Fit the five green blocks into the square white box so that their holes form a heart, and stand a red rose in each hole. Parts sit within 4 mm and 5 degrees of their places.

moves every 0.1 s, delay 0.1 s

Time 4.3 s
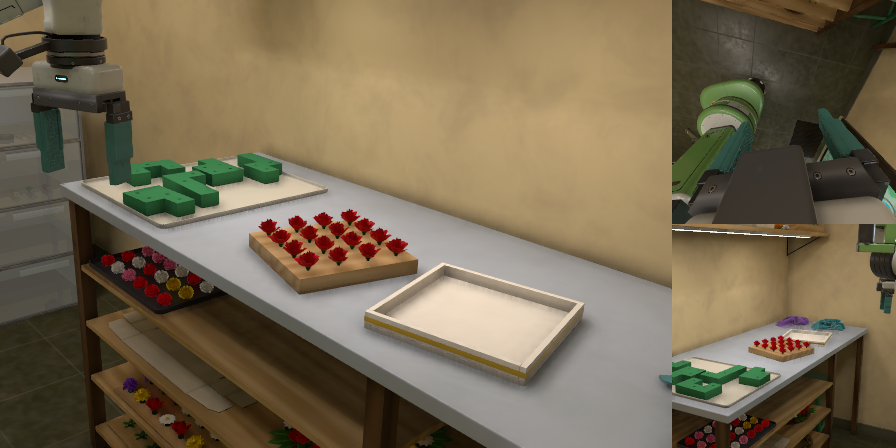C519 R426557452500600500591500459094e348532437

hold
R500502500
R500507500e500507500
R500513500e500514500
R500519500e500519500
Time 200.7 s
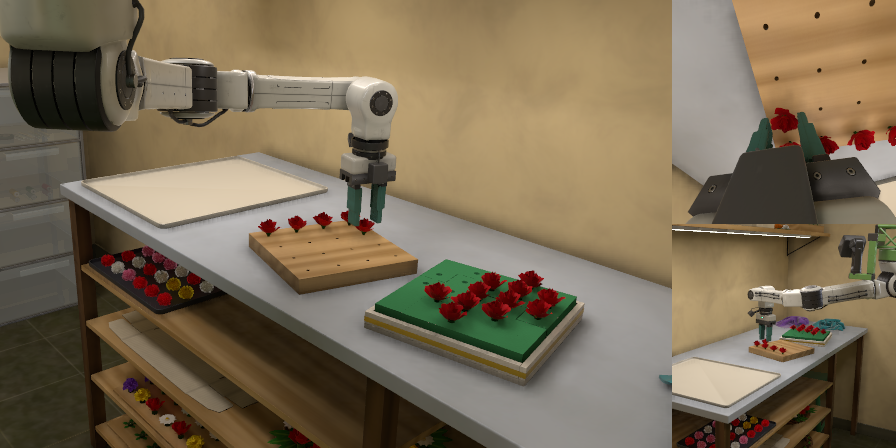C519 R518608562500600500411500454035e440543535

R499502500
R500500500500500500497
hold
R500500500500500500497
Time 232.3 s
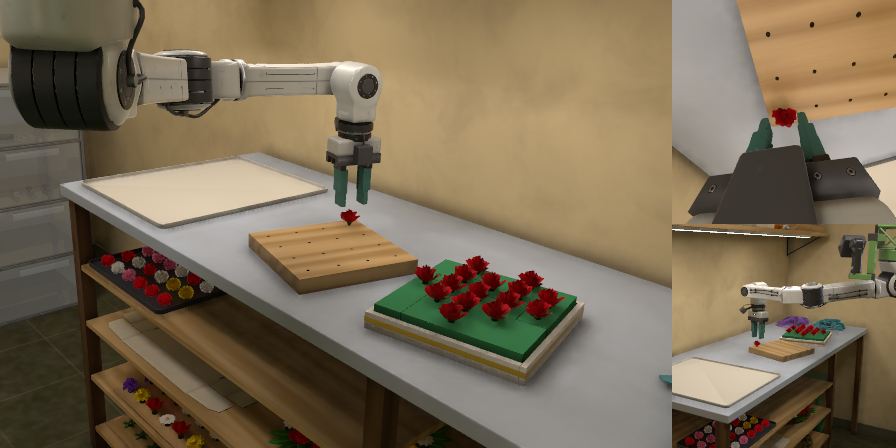C519 R511602574500600500411500454038e438539536

hold
hold
hold
hold
R500508500
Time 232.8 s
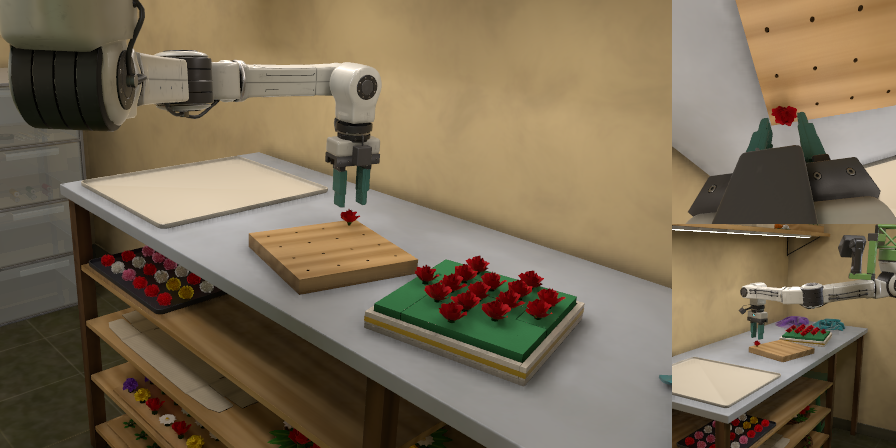C519 R511602574500600500411500454038e438540536

R500517500500500500497
R500519499
R500514499
R500508499
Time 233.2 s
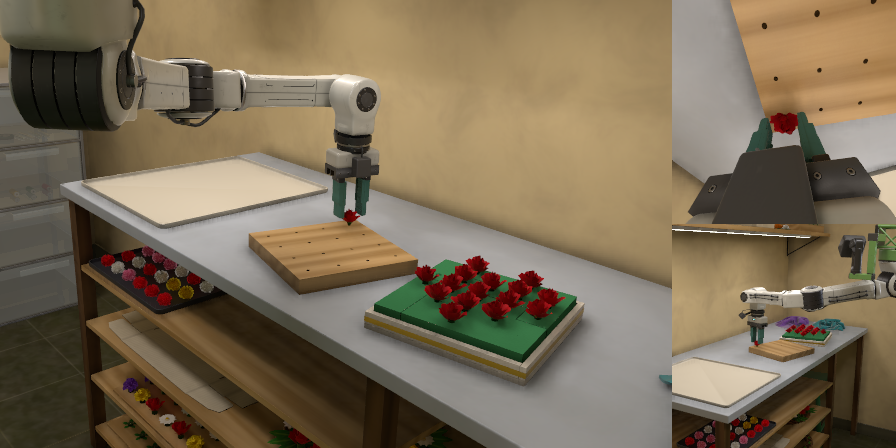C519 R511609574500600500411500454035e439543535

R500503499500500500497
hold
R500499500500500500497
hold
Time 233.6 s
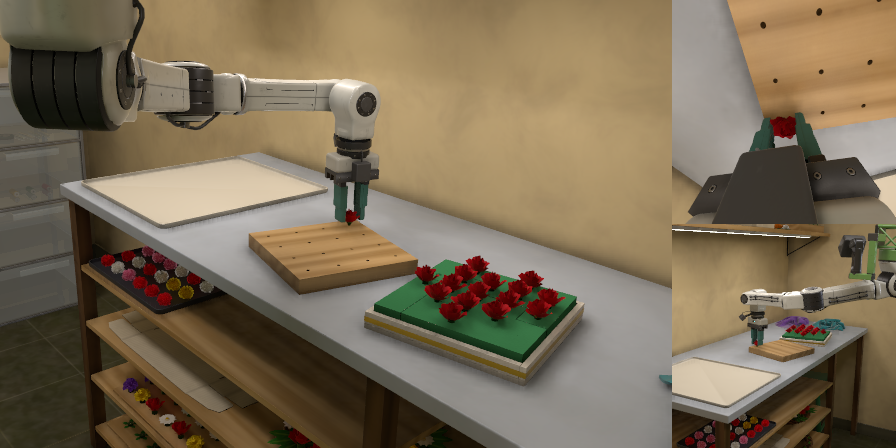C519 R511610574500600500411500454029e439544535

R500499500500500500497
hold
hold
R500494500500500500496
R500487500500500500509
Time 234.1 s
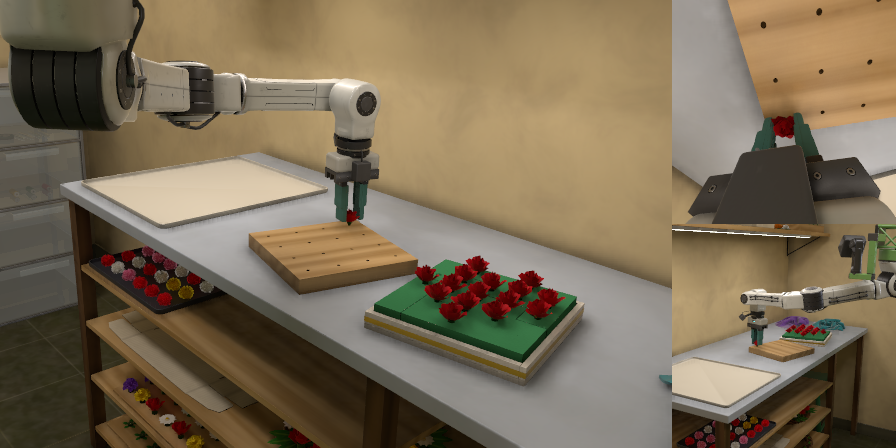C519 R511609574500600500411500454028e439543535

R500480500
R500475498e498484503
R504469491500498500500
R509468482500496500500
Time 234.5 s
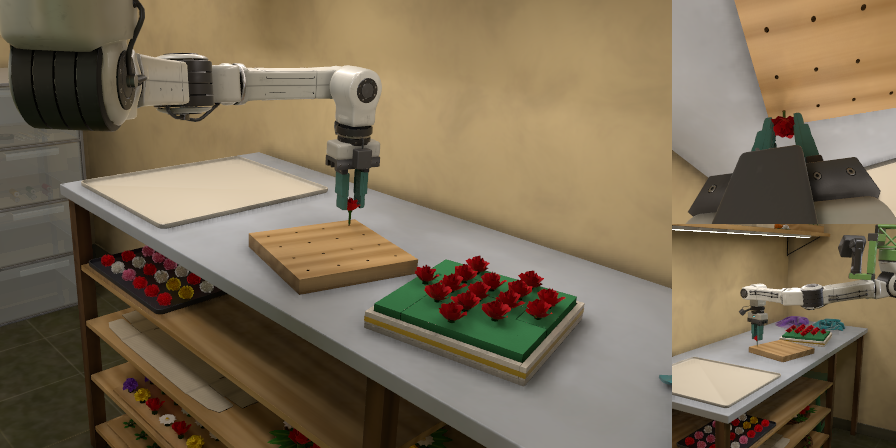C519 R511600574500600500411500454028e438537536

R516477469500494500500
R520487459500492500500
R522495455499491500500e510500498
R523499454499491500500e514501497
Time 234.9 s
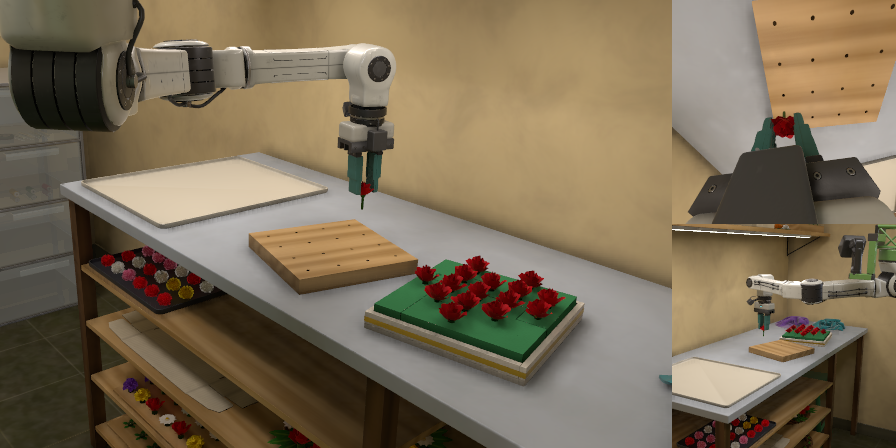C519 R518592562500600501416500446028e439535536

R523500454500491500500e517500497
R523500454500491500500
R523499455500490500500
R523500455499490500500
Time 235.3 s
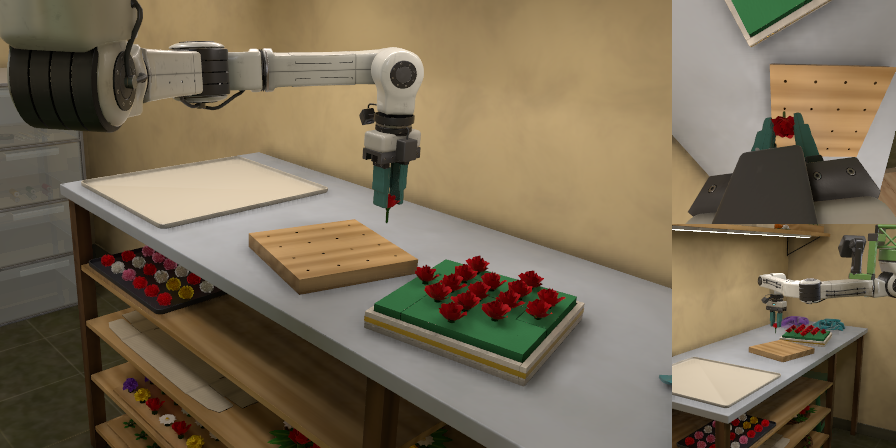C519 R528592543500600501424500435028e446536535

R523500454499491500500
R523500454500491500500e527500491
R523502455500491500500e527499490
R522504458500492500500
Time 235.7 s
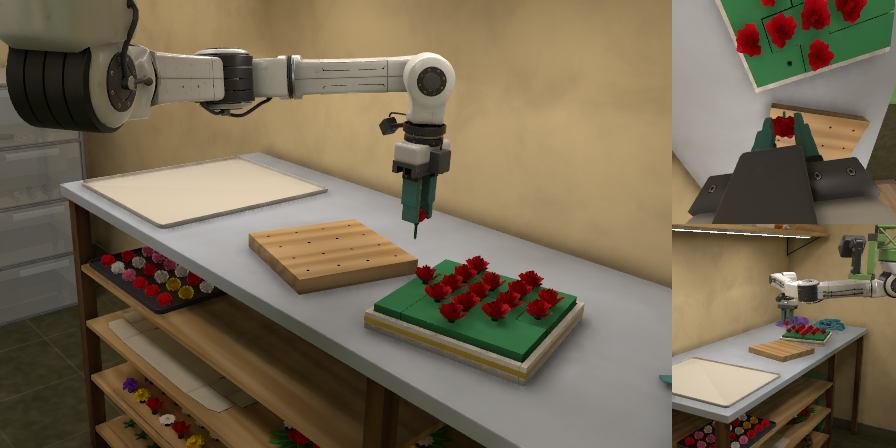C519 R540592521500600500435500424028e460537531

R515509470500494500500
R507512484
R503511494499499500500
R502506497500499500500
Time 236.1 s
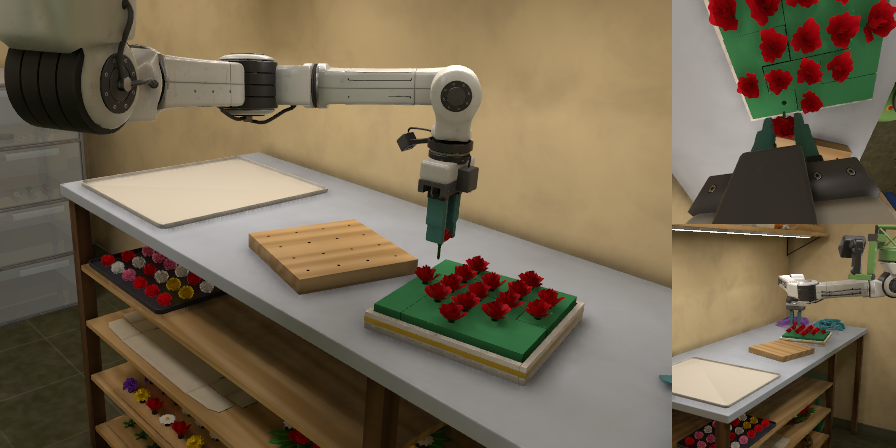C519 R546596510500600500441500419028e466540528

hold
hold
hold
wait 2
R499504500
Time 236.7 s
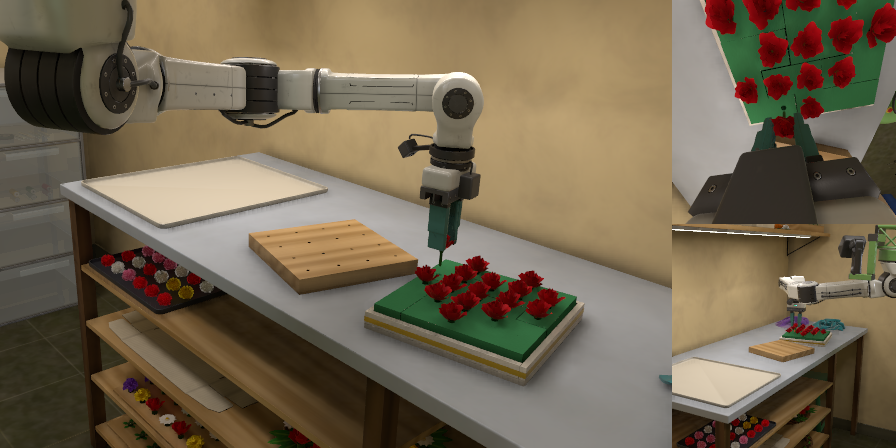C519 R547597509500600500441500419028e466540528

R499509500
R499512500
R500512500
R500513500
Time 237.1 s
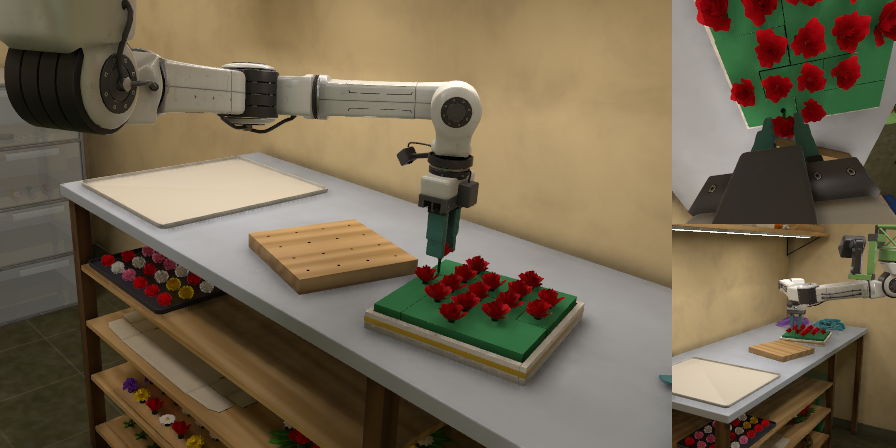C519 R546602510500600500441500419028e466543528

R500514500
R500512500
R500509500500500500510
hold
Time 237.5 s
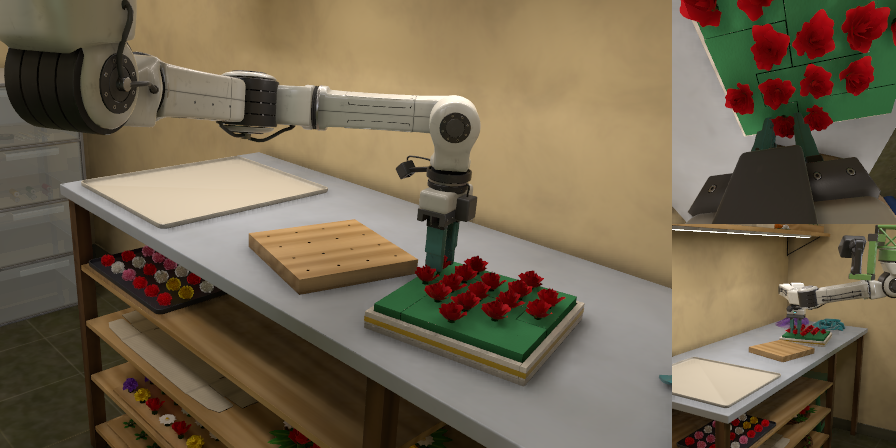C519 R546607510500600500441500419028e466546527

hold
hold
hold
hold
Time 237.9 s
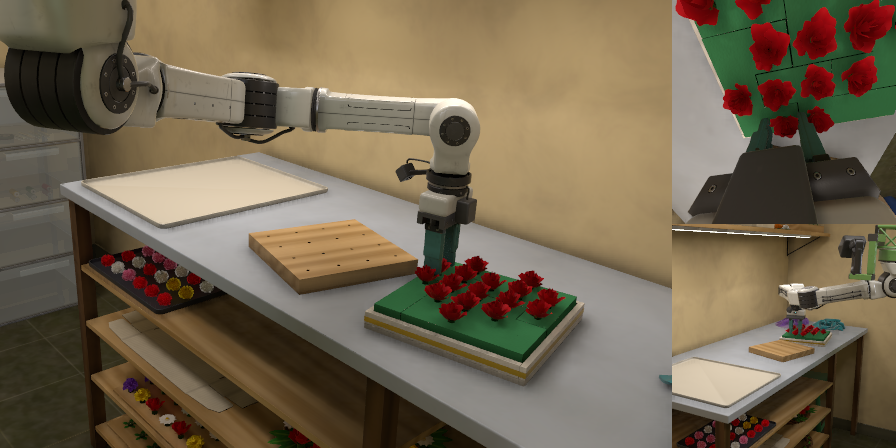C519 R546607510500600500441500419038e466546527

R500487499e500490502
R500473499500500500532e500483503
R500462499e501479503
R501458498e503478502
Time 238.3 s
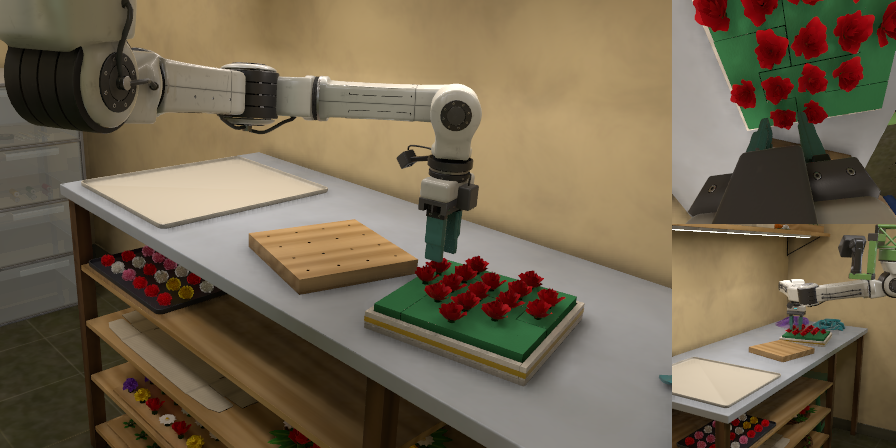C519 R546597509500600500441500419041e466540528

R504454494e506476500
R508454489e510474497
R513457482
R517464475500500500500
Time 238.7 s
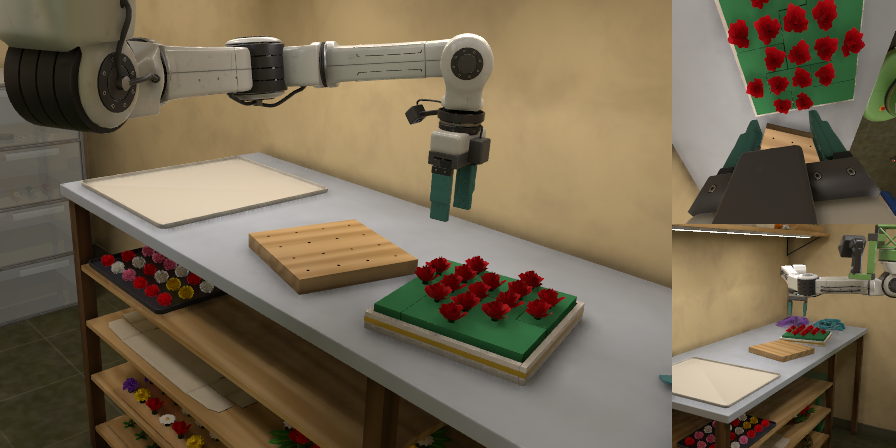C519 R550578505500600500441500419070e471530527

R522476467
R526487462
R528495459
R526498461e531494474
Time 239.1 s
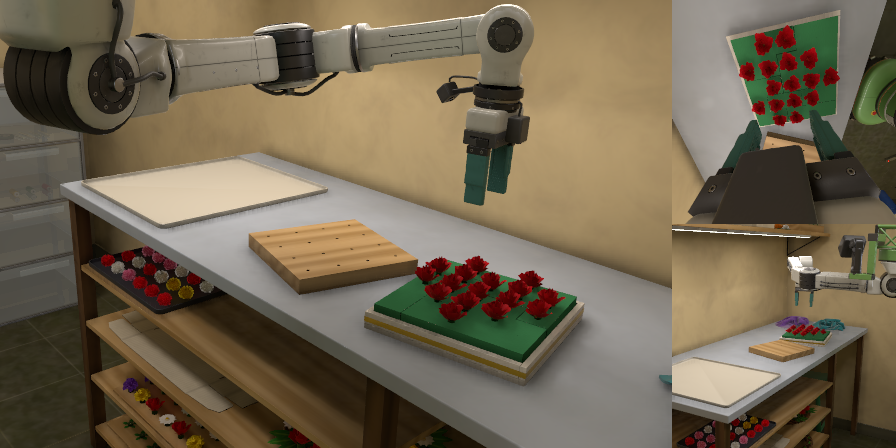C519 R561571489500600500441500419070e485526518

R520500470e524495481
R513500480e516498485
R508500489e508499492
R504499494
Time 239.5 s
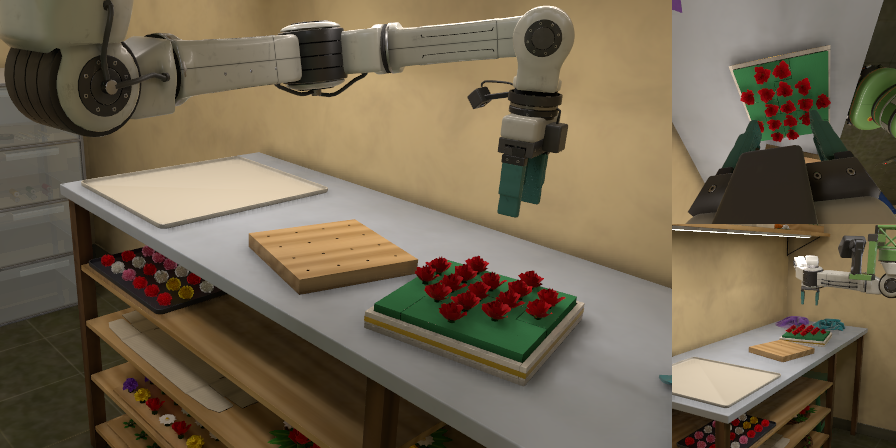C519 R568571480500600500441500419070e493525511

R502499498
hold
hold
hold
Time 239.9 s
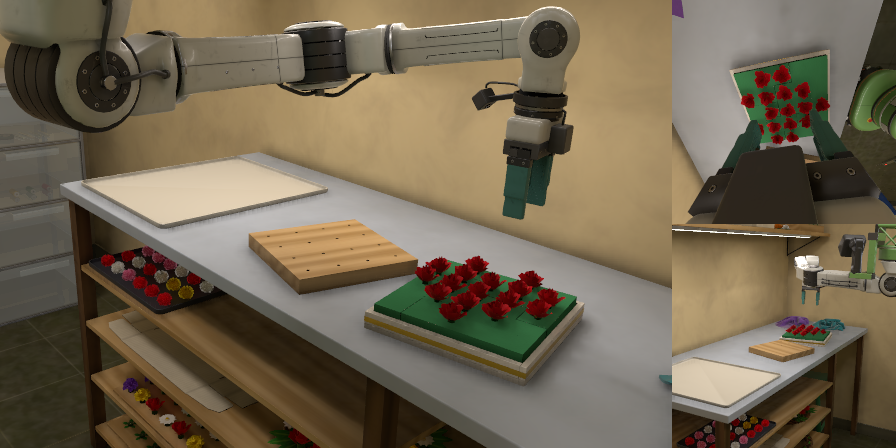C519 R568571479500600500441500419070e493525511

hold
hold
hold
hold
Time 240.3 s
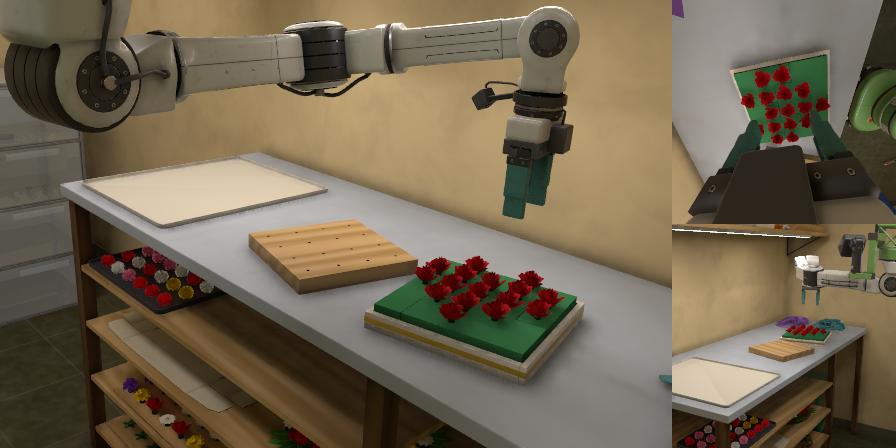C519 R568571479500600500441500419070e493525511

hold
hold
hold
hold
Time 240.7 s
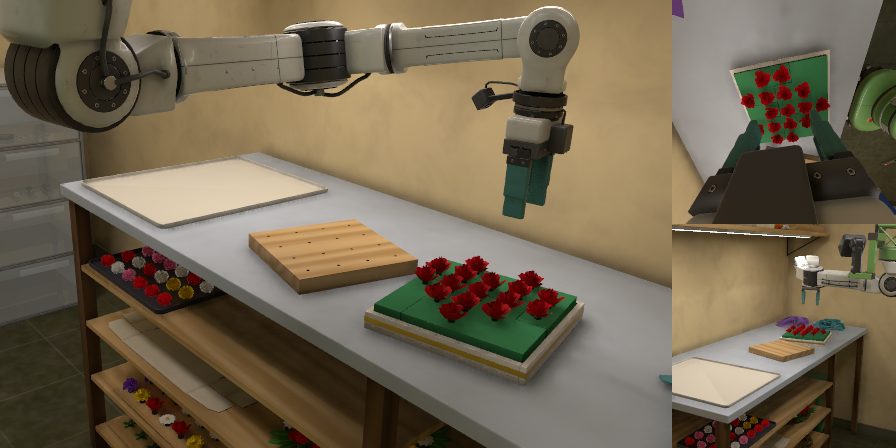C519 R568571479500600500441500419070e493525511

done
